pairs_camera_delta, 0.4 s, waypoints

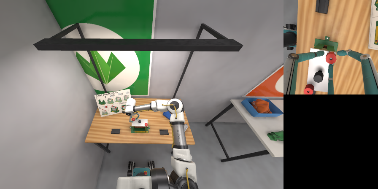R -92 269 1026, 0 66 75, 35 -71 61, 44, tips 0 -29 199, 24 14 199, -24 14 199. Base. Camera 1114, 0 -66 -76

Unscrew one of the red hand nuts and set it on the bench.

position x=+0 y=+0 z=+0 grip=-21 thumb thumb_x=+0 thumb_y=+8 thumb_z=+0 index index_x=-9 index_y=-5 index_z=+0 middle middle_x=+9 middle_y=-5 middle_z=+0 | base forward=+0 left=+0 turn_left=+0.0
